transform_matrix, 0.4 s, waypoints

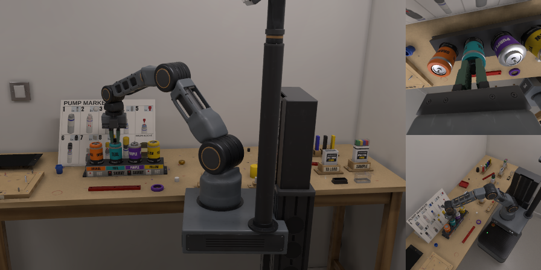R 475 -344 149, 1 0 -100, -99 -11 -1, 13. Base. Camera 131 1247 647, -1 -96 -29, -100 1 1
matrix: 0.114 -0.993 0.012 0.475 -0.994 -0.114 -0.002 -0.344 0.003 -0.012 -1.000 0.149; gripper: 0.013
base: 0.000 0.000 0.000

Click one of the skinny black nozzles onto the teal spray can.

matrix: 0.114 -0.993 0.003 0.475 -0.993 -0.114 0.004 -0.344 -0.004 -0.004 -1.000 0.134; gripper: 0.000
